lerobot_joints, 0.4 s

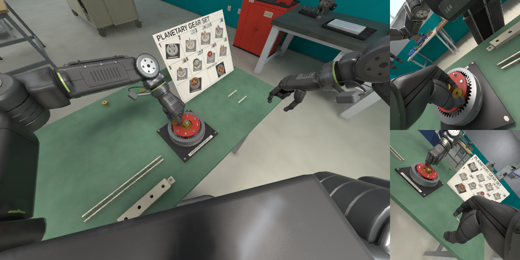R joints 124 106 -103 133 101 -74 -6, 352 -341 182, 1 0 -100, 82 58 1, 25, tips 12 13 105, 12 66 106, 5 36 62, -9 33 55, -18 33 50. L joints 94 22 -101 89 132 -72 -82, 429 -6 82, -1 0 -100, 75 66 -1, 11, tips 14 -23 105, 13 -55 105, 5 -38 53, -8 -36 47, -18 -35 43. Torso joints 648. Base. Head -13 57. Camera 122 -17 485, 53 -12 -84, -22 -98 0
{"right_j1.pos": 124.5, "right_j2.pos": 106.1, "right_j3.pos": -102.8, "right_j4.pos": 133.0, "right_j5.pos": 100.9, "right_j6.pos": -73.9, "right_j7.pos": -5.8, "right_grip.pos": 31, "right_thumb_x.pos": 12.5, "right_thumb_y.pos": 13.4, "right_thumb_z.pos": 104.6, "right_index_x.pos": 12.4, "right_index_y.pos": 65.8, "right_index_z.pos": 105.7, "right_middle_x.pos": 5.1, "right_middle_y.pos": 36.2, "right_middle_z.pos": 62.1, "right_ring_x.pos": -8.7, "right_ring_y.pos": 33.5, "right_ring_z.pos": 55.3, "right_little_x.pos": -18.1, "right_little_y.pos": 32.9, "right_little_z.pos": 50.2, "left_j1.pos": 94.3, "left_j2.pos": 22.4, "left_j3.pos": -101.1, "left_j4.pos": 88.8, "left_j5.pos": 131.7, "left_j6.pos": -72.3, "left_j7.pos": -82.1, "left_grip.pos": 14, "left_thumb_x.pos": 13.9, "left_thumb_y.pos": -22.8, "left_thumb_z.pos": 104.7, "left_index_x.pos": 12.9, "left_index_y.pos": -55.3, "left_index_z.pos": 105.2, "left_middle_x.pos": 5.3, "left_middle_y.pos": -38.0, "left_middle_z.pos": 52.6, "left_ring_x.pos": -8.2, "left_ring_y.pos": -35.7, "left_ring_z.pos": 47.4, "left_little_x.pos": -18.2, "left_little_y.pos": -34.7, "left_little_z.pos": 42.7, "t1.pos": 648.1, "forward.pos": 0.0, "left.pos": 0.0, "turn_left.pos": 0.0, "pan.pos": -12.5, "tilt.pos": 56.9}

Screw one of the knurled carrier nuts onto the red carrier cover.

{"right_j1.pos": 124.4, "right_j2.pos": 106.1, "right_j3.pos": -102.8, "right_j4.pos": 133.0, "right_j5.pos": 100.9, "right_j6.pos": -73.9, "right_j7.pos": -5.8, "right_grip.pos": 31, "right_thumb_x.pos": 12.6, "right_thumb_y.pos": 13.4, "right_thumb_z.pos": 104.6, "right_index_x.pos": 12.4, "right_index_y.pos": 65.9, "right_index_z.pos": 105.7, "right_middle_x.pos": 4.8, "right_middle_y.pos": 36.8, "right_middle_z.pos": 61.7, "right_ring_x.pos": -8.7, "right_ring_y.pos": 33.5, "right_ring_z.pos": 55.3, "right_little_x.pos": -17.9, "right_little_y.pos": 32.9, "right_little_z.pos": 50.3, "left_j1.pos": 94.5, "left_j2.pos": 22.3, "left_j3.pos": -101.2, "left_j4.pos": 89.0, "left_j5.pos": 131.6, "left_j6.pos": -72.2, "left_j7.pos": -81.9, "left_grip.pos": 21, "left_thumb_x.pos": 14.0, "left_thumb_y.pos": -18.9, "left_thumb_z.pos": 104.9, "left_index_x.pos": 12.7, "left_index_y.pos": -59.9, "left_index_z.pos": 105.3, "left_middle_x.pos": 5.3, "left_middle_y.pos": -38.0, "left_middle_z.pos": 52.6, "left_ring_x.pos": -8.4, "left_ring_y.pos": -35.0, "left_ring_z.pos": 48.0, "left_little_x.pos": -17.9, "left_little_y.pos": -34.7, "left_little_z.pos": 42.6, "t1.pos": 648.1, "forward.pos": 0.0, "left.pos": 0.0, "turn_left.pos": 0.0, "pan.pos": -12.3, "tilt.pos": 56.9}
